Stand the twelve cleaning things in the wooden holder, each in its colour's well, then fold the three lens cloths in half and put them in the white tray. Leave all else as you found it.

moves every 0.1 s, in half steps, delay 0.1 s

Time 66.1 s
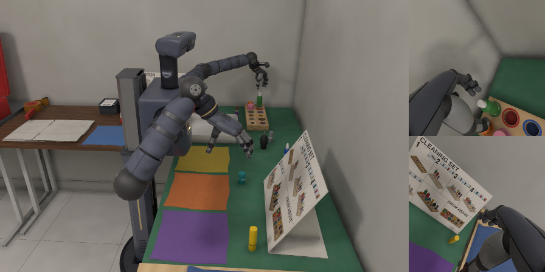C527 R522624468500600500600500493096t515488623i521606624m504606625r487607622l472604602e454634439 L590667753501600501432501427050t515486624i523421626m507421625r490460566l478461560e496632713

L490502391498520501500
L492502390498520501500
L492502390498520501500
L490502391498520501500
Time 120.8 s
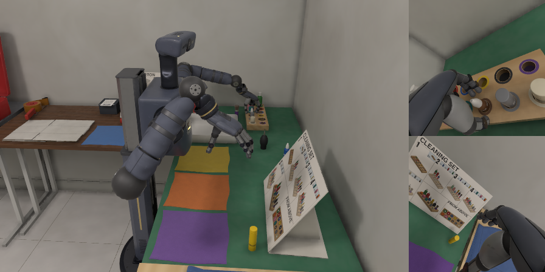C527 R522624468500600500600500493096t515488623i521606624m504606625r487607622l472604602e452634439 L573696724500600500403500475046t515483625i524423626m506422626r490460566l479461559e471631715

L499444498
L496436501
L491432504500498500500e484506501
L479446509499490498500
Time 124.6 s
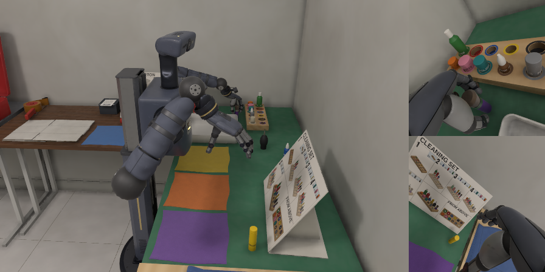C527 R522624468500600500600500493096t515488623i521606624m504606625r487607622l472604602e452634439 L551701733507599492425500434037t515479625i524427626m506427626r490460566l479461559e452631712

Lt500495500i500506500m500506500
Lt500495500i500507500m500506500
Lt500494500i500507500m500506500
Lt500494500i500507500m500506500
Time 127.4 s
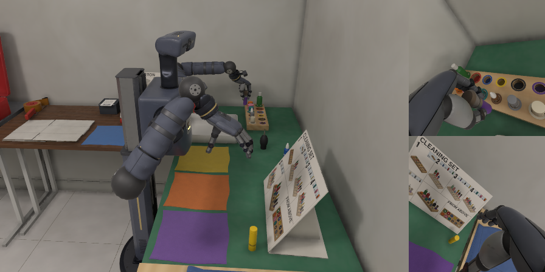C527 R522624468500600500600500493096t515488623i521606624m504606625r487607622l472604602e452634439 L564674719507599492423500436016t515469624i524439626m506438626r490457556l478458551e459630714

L570500425499504498500
L570502425499504498500
L569508427
L557526441500502500500
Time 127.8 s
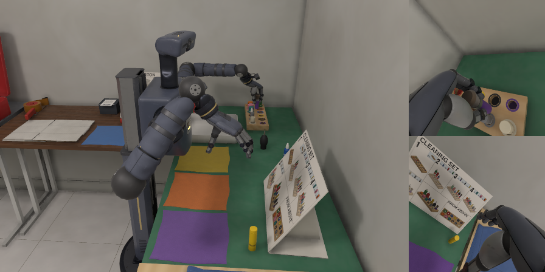C527 R522624468500600500600500493096t515488623i521606624m504606625r487607622l472604602e452634439 L579674703507599492422500437016t515469624i524439626m506438626r490457556l478458551e477631715

L537548461
L518560481
L506556494
L500546500
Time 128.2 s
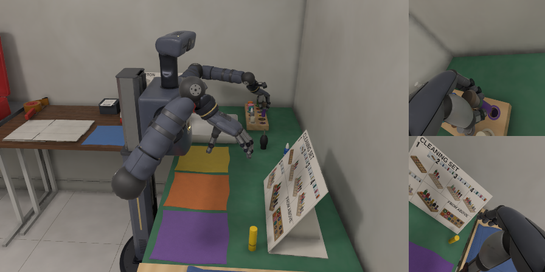C527 R522624468500600500600500493096t515488623i521606624m504606625r487607622l472604602e452634439 L587684696507599492422500438016t515469624i524439626m506438626r490457556l478458551e488632715

L500532500
L500520500
hold
hold
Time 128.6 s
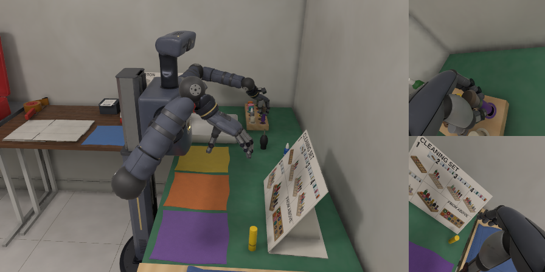C527 R522624468500600500600500493096t515488623i521606624m504606625r487607622l472604602e452634439 L587690696507599491422500438016t515469624i524439626m506438626r490457556l478458551e489633714

hold
L498504501
L498510501
L498512501
L500512500
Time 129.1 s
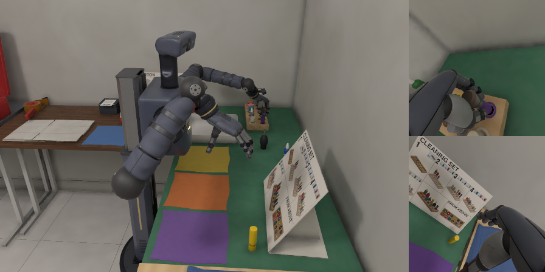C527 R522624468500600500600500493096t515488623i521606624m504606625r487607622l472604602e452634439 L586691696507599492422500438016t515469624i524439626m506438626r490457556l478458551e489633714

L500514500
L500514500
L500514500
L499514498
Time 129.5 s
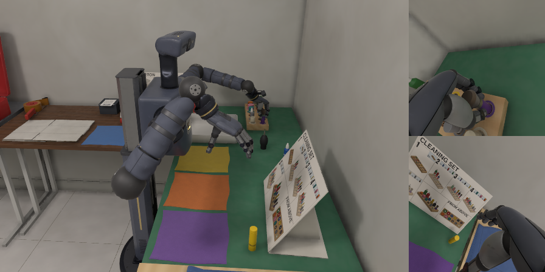C527 R522624468500600500600500493096t515488623i521606624m504606625r487607622l472604602e452634439 L586694696507599492422500438016t515469624i524439626m506438626r490457556l478458551e489633714

L499512498
L500510500
L500506500
hold
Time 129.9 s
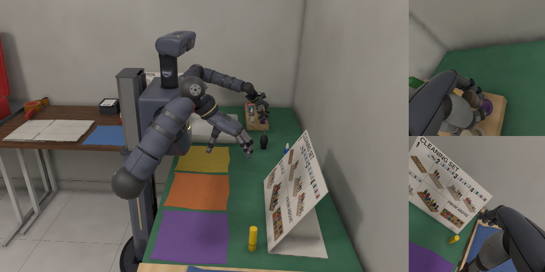C527 R522624468500600500600500493096t515488623i521606624m504606625r487607622l472604602e452634439 L586697696507599492422500438016t515469624i524439626m506438626r490457556l478458551e489634714

L500500500
hold
Lt501491498i499506498m500504498
Lt500497499i500502499m500501499
Lt500501500i500499500m500499500
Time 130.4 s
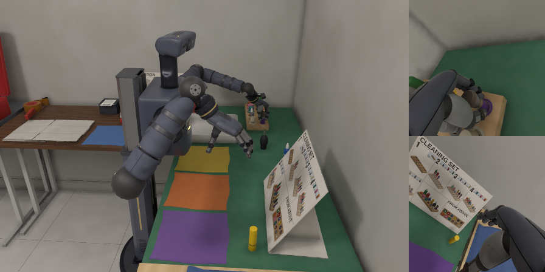C527 R522624468500600500600500493096t515488623i521606624m504606625r487607622l472604602e452634439 L586697696507599492422500438016t515470625i524439626m506438625r490457556l478458551e489634714

Lt500502500i500497500m500498500
Lt500503500i500496500m500497500
Lt500504500i500496500m500496500
Lt500511500i500488500m500489500r500502504l501502503
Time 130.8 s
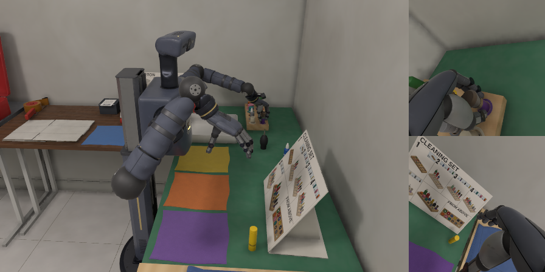C527 R522624468500600500600500493096t515488623i521606624m504606625r487607622l472604602e452634439 L586697696507599492422500438022t515473625i524436626m506435625r490457556l478458551e489634714

Lt500517500i499481500m500482500r500501504l500501503
Lt500515500i499483500m500484500r500502507l500501504
Ll500501502
Lr500500504l501502504
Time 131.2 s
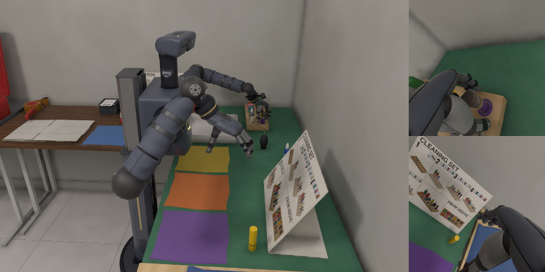C527 R522624468500600500600500493096t515488623i521606624m504606625r487607622l472604602e452634439 L586697696507599492422500438057t515489625i524417626m506417626r490459562l478459555e489634714

Lr500500502
Lr500500502
Ll500500502
Lr500500501
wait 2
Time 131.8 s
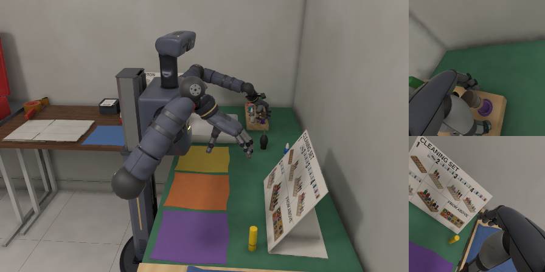C527 R522624468500600500600500493096t515488623i521606624m504606625r487607622l472604602e452634439 L586697696507599492422500438061t515491625i523415626m506416625r490459566l479461559e489634714

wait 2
L500490500
L500480500
L498466501
L500454500
L500440500
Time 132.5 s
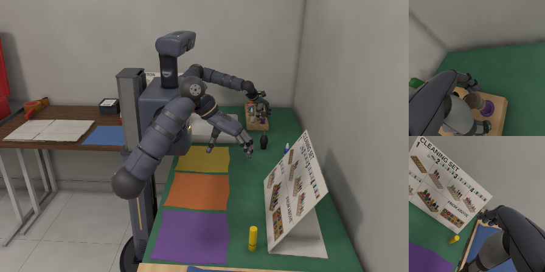C527 R522624468500600500600500493096t515488623i521606624m504606625r487607622l472604602e452634439 L586693696507599492422500438061t515491625i523415626m506416625r490459566l479461559e489633714

L501430497
L498424487500504500500
L496430472501506502500
L492456445502512503500
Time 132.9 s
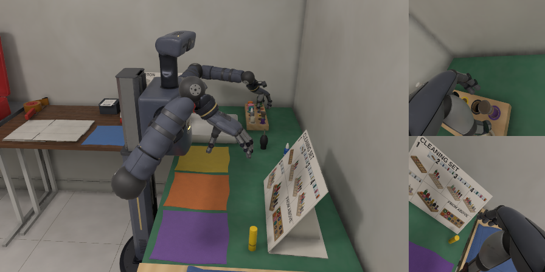C527 R522624468500600500600500493096t515488623i521606624m504606625r487607622l472604602e452634439 L586679695507599491421500439061t515491625i523415626m506416625r490459566l479461559e488632715

L493484421504518502500
L490498408504520502500
L488500410504520502500
L488502410504520502500
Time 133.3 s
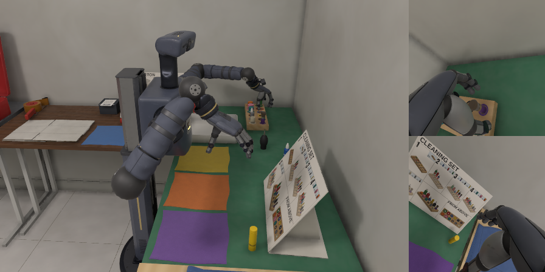C527 R522624468500600500600500493096t515488623i521606624m504606625r487607622l472604602e452634439 L585673680505600493415500448061t515491625i523415626m506416625r490459566l479461559e492632714

Re499500498 L490502408504520502500e544498487
L490502408504520502500e549496487
L489500411504520502500e554498483
L489502411504520502500e558500478
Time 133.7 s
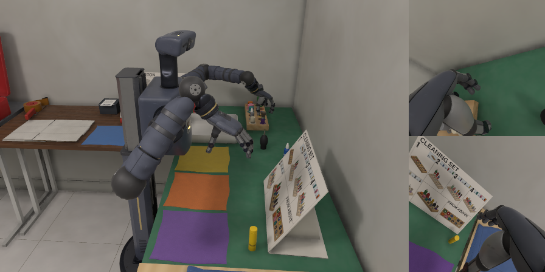C527 R522624468500600500600500493096t515488623i521606624m504606625r487607622l472604602e452634439 L582673660503600496408501461061t515491625i523415626m506416625r490459566l479461559e502632711

L489502411504520502500
L490504416504522502500
L491510425502520503500
L492518445501516502500
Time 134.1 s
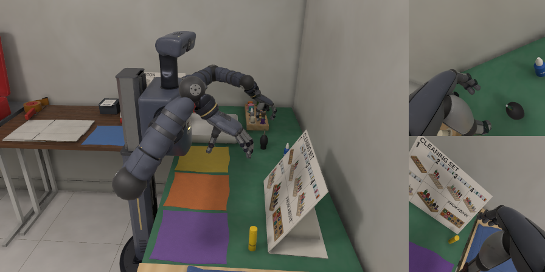C527 R522624468500600500600500493096t515488623i521606624m504606625r487607622l472604602e453634439 L580674642500600499403500476061t515491625i523415626m506416625r490459566l479461559e514633706

L496526464500512500500
L498526482500508500500
L498522497500504500500
L498514501
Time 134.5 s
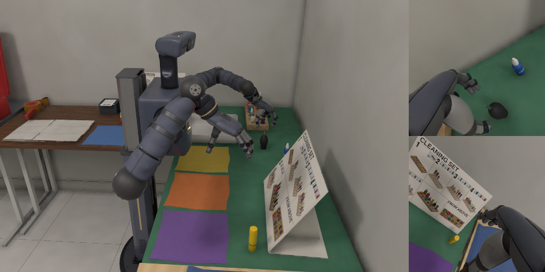C527 R522624468500600500600500493096t515488623i521606624m504606625r487607622l472604602e453634439 L579679633500600500401500485061t515491625i523415626m506416625r490459566l479461559e520635703

hold
hold
hold
L500510500
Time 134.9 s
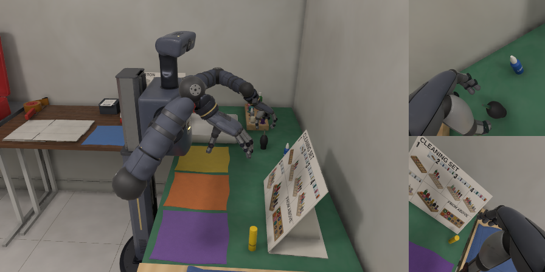C527 R522624468500600500600500493096t515488623i521606624m504606625r487607622l472604602e453634439 L579681633500600500401500486061t515491625i523415626m506416625r490459566l479461559e519635703

L502524499499502498500
L502536499
L501542502
L500546500
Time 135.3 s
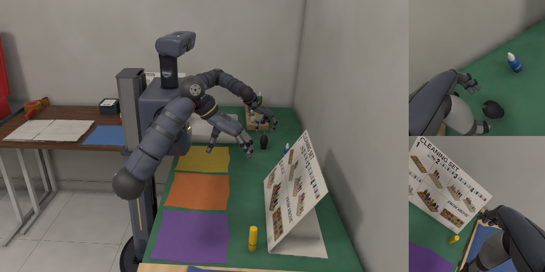C527 R522624468500600500600500493096t515488623i521606624m504606625r487607622l472604602e453634439 L579686633500600500401500487061t515491625i523415626m506416625r490459566l479461559e519637703

L500546500e500508500
L500544500
L500540500
L500532500
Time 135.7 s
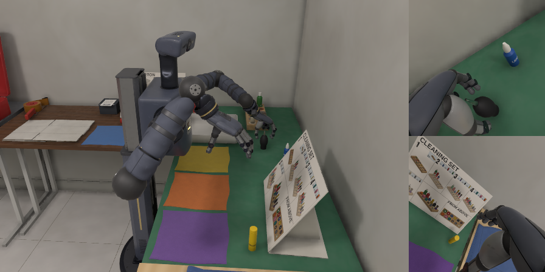C527 R522624468500600500600500493096t515488623i521606624m504606625r487607622l472604602e453634439 L579696633500600500401500487061t515491625i523415626m506416625r490459566l479461559e519639703

L500522500
L500512500
hold
hold
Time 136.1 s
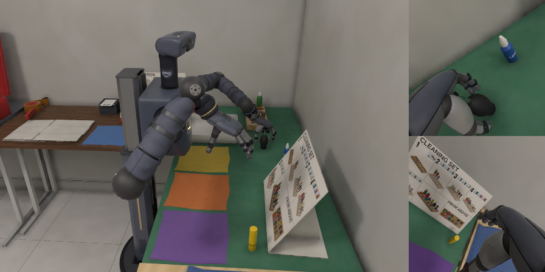C527 R522624468500600500600500493096t515488623i521606624m504606625r487607622l472604602e453634439 L579700633500600500401500487061t515491625i523415626m506416625r490459566l479461559e519642703

hold
Lt500496500i500503500m500505500
hold
Lt500496500i500503500m500505500
Lt500496500i500504500m500505500
Li500504500m500505500
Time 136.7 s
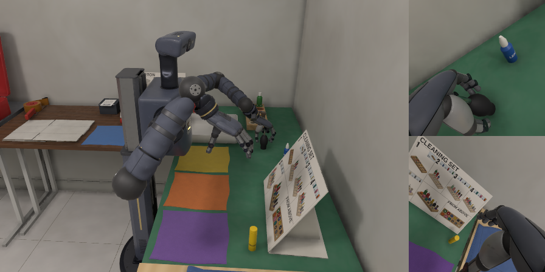C527 R522624468500600500600500493096t515488623i521606624m504606625r487607622l472604602e453634439 L579700633500600500401500487053t515488625i523418626m506421626r490459566l479461559e519642703

Lt500496500i500505500m500505500
Lt500496500i500505500m500505500
Lt500496500i500506500m500505500
Lt500495500i500506500m500505500
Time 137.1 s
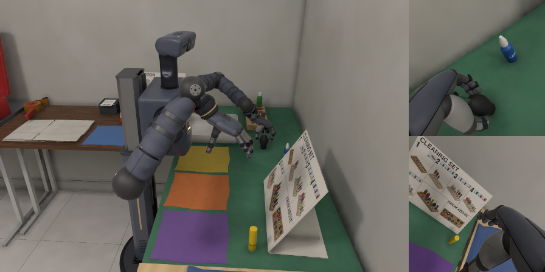C527 R522624468500600500600500493096t515488623i521606624m504606625r487607622l472604602e453634439 L579700633500600500401500487043t515483625i523424626m506427626r490459566l479461559e519642703

Lt500499500i500507500m500501500
Li500507500
Lt500497499i500502499m500502499
Lt500491499i500502499m500504499
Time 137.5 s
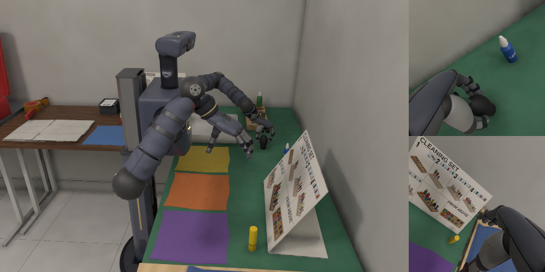C527 R522624468500600500600500493096t515488623i521606624m504606625r487607622l472604602e453634439 L579700633500600500401500487038t515483625i524431626m506429626r490459566l479461559e519642703

Lt501487498i500504499m500506499r500500497l501500498
Lt501489498m500505499
Li499505499r500500497l501500497
Lm500505498r500500497l501500497
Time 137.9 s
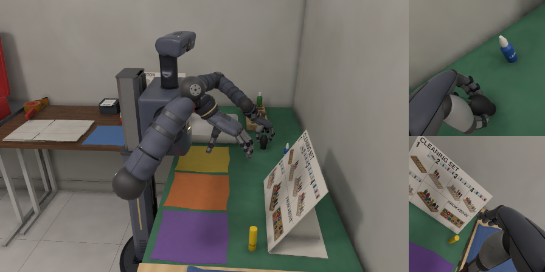C527 R522624468500600500600500493096t515488623i521606624m504606625r487607622l472604602e453634439 L579700633500600500401500487034t515480624i524431626m506430626r490459564l479461558e519642703

hold
Lr500500497l500500498
L500494500i500505499r500500497l500500498
L500484500l500500498
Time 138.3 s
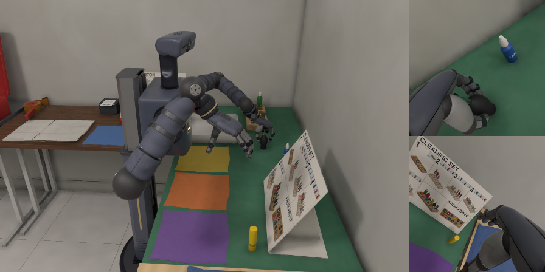C527 R522624468500600500600500493096t515488623i521606624m504606625r487607622l472604602e453634439 L579700633500600500401500487033t515479624i523431626m506431625r490460561l479461555e519642703

L500468500t501490499r500499497l500499498
L500456500
L500442500m500505499l500499499
L500430500r499499499l500499499
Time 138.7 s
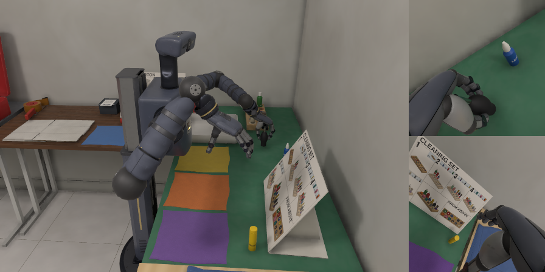C527 R522624468500600500600500493096t515488623i521606624m504606625r487607622l472604602e453634439 L579694633501600500401500487033t516479624i524431626m506431625r491459557l479460552e519640703

L501416504t500490498i499505499
L503408515t500489498m499505498r499499499l500499499
L504418538500496500500r500498499e478468514
L507440568500488500500t501489498e457474522
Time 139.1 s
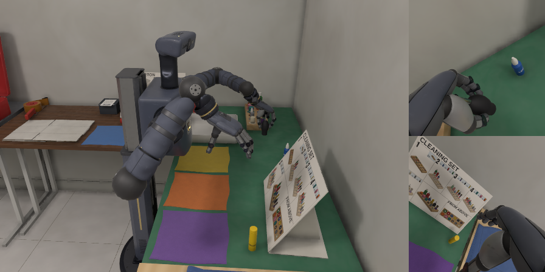C527 R522624468500600500600500493096t515488623i521606624m504606625r487607622l472604602e453634439 L579677634501600500401501487033t515479625i524431626m506431625r490458556l478459551e518634704

L509466590500484500500
L512486600499484503500
L514496604501484502500
L514500604500484500500
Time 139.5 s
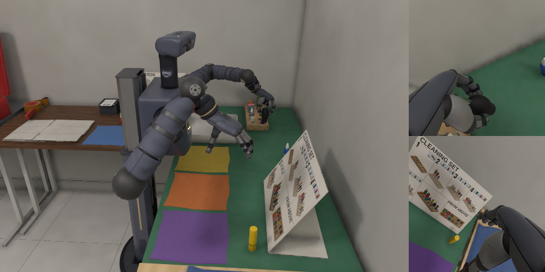C527 R522624468500600500600500493096t515488623i521606624m504606625r487607622l472604602e453634439 L581668652500600500403500477032t516479625i523432626m506431625r490457556l478459551e507631709

L513500602500484500500
L511498603502484499500
L511498603502484499500
L513498602500484500500
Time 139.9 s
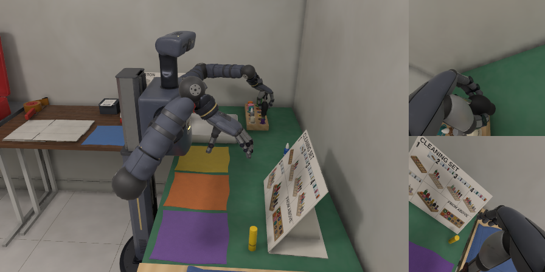C527 R522624468500600500600500493096t515488623i521606624m504606625r487607622l472604602e453634439 L584668674500600500406500465032t516479625i523432626m506431625r490457556l478459551e496631713

L513498602500484500500
L511498603502484499500
L511508596502484499500
L510528587500486500500
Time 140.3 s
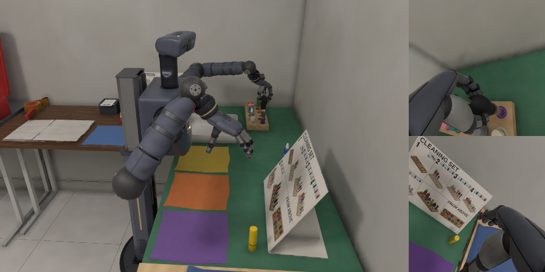C527 R522624468500600500600500493096t515488623i521606624m504606625r487607622l472604602e453634439 L586668696500600500411500454032t516479625i523432626m506431625r490457556l478459551e489631714

L506552563500490500500
L504568531
L501568509
L500560500
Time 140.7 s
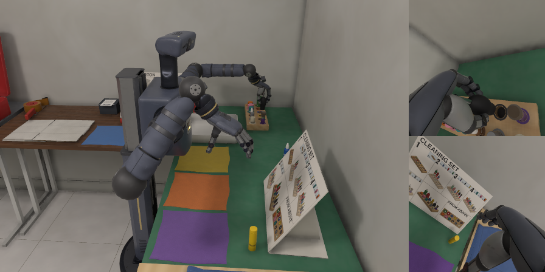C527 R522624468500600500600500493096t515488623i521606624m504606625r487607622l472604602e453634439 L587678710500600499415499448032t516479625i523432626m506431625r490457556l478459551e487632715

L499546498
L499532498
L500520500
hold
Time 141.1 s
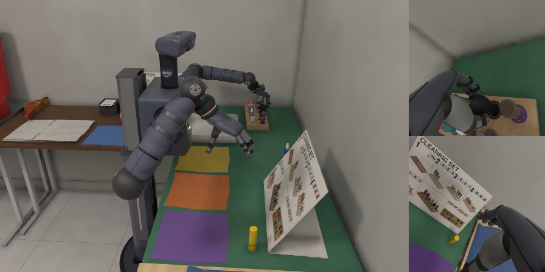C527 R522624468500600500600500493096t515488623i521606624m504606625r487607622l472604602e453634439 L587688710500600500415500448032t516479625i523432626m506431625r490457556l478459551e487632715

hold
Lt500489498i499506499
hold
L499502498
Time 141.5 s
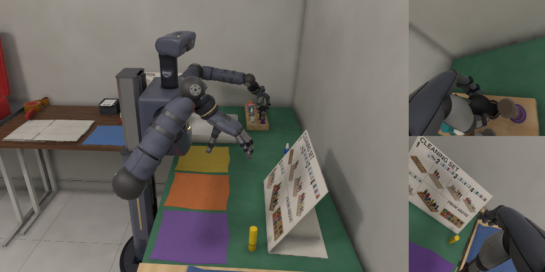C527 R522624468500600500600500493096t515488623i521606624m504606625r487607622l472604602e453634439 L588689710500600500415500448032t515479625i523432626m506431625r490457556l478459551e487633715

L501506497
L502510499
L500512500
L500512500
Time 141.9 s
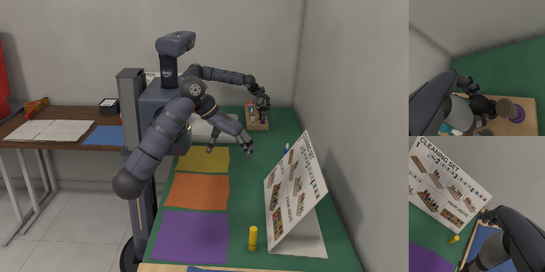C527 R522624468500600500600500493096t515488623i521606624m504606625r487607622l472604602e453634439 L588691710500600500415500448032t515479625i523432626m506431625r490457556l478459551e488633715

L500512500
L500512500
L500514500
L500514500
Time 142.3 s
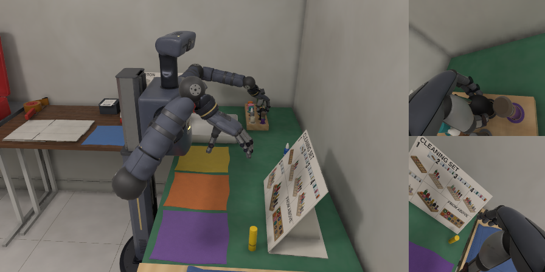C527 R522624468500600500600500493096t515488623i521606624m504606625r487607622l472604602e453634439 L588693710500600500415500448032t515479625i523432626m506431625r490457556l478459551e488633714

L500512500
L500508500
hold
hold
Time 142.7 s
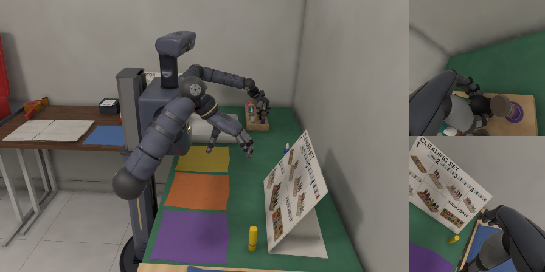C527 R522624468500600500600500493096t515488623i521606624m504606625r487607622l472604602e453634439 L588696710500600500415500448032t515479625i523432626m506431625r490457556l478459551e488633714

hold
Lt500494499i500503499m500502499
Lt500499500i500501500m500501500
Lt500502500i500498500m500499500
Lt500503500i500497500m500497500
Lt500503500i500496500m500496500
Lt500506500i500491500m500492500r500501502l500501501
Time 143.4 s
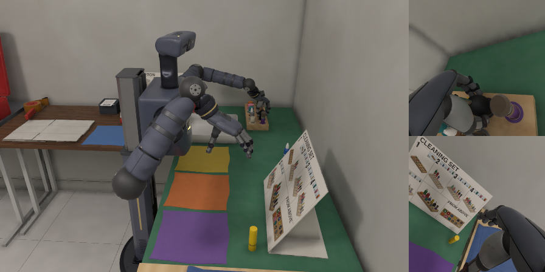C527 R522624468500600500600500493096t515488623i521606624m504606625r487607622l472604602e453634439 L588696710500600500415500448038t515482625i523429626m506429625r490457556l478459551e488633714

Lt500504500r500504504l501502505
Lt500502500r500501505l500501504
Lr500501503l500501503
Lt500499500r500499504l500500502
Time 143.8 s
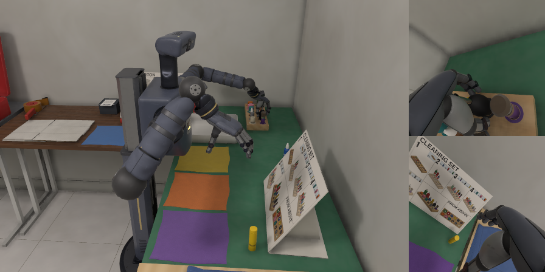C527 R522624468500600500600500493096t515488623i521606624m504606625r487607622l472604602e453634439 L588696710500600500415500448050t515486625i523421626m506422625r490459560l478460555e488633714

hold
Lr500499503l501500502
Lr500500502
Ll500500502
L499496498r500501501l500500502
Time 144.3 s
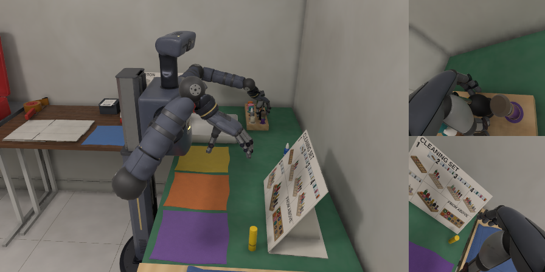C527 R522624468500600500600500493096t515488623i521606624m504606625r487607622l472604602e453634439 L588696710500600500415500448049t515485625i523421626m506422625r490458564l479461557e488633714

L499486498r500501501
L500472500
L500460500r500501501
L500448500
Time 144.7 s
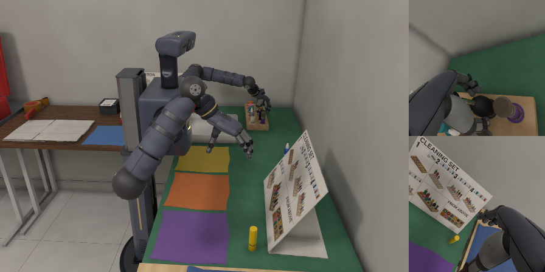C527 R522624468500600500600500493096t515488623i521606624m504606625r487607622l472604602e453634439 L588692710500600500414500448049t515485625i523421626m506422625r490459565l478461559e488633714

L500436500
L500424500
L501416497
L503426479501504502500
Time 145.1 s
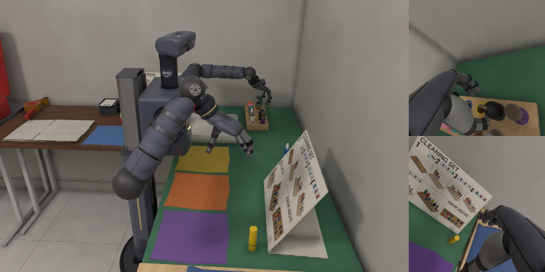C527 R522624468500600500600500493096t515488623i521606624m504606625r487607622l472604602e453634439 L588677709500600500415500448049t515485625i523421626m506422625r490460566l478461559e487632715

L507452450501508502500
L511478426500512500500
L513494415500514500500
Re499500498 L513504412500514500500e535496491
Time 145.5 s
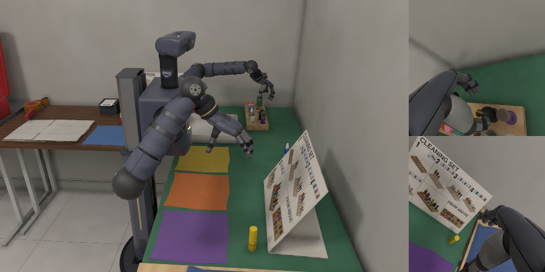C527 R522624468500600500600500493096t515488623i521606624m504606625r487607622l472604602e453634439 L589668698500600500411500454049t515485625i523421626m506422625r490460566l478461559e491632714

Re499500498 L513506412500514500500e537494490
L513506412500514500500e541498489
L512508410500514500500e545504489
L512506410500514500500e548502485
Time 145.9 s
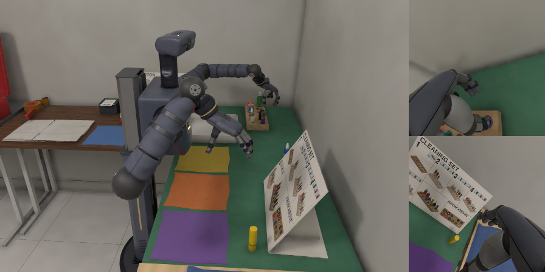C527 R522624468500600500600500493096t515488623i521606624m504606625r487607622l472604602e453634439 L592669679500600501407500463049t515485625i523421626m506422625r490460566l478461559e499631712

L512506410498516501500e551502483
L513506412498516501500e552502480
L513506412500514500500e554502476
L513504412500514500500e556500472
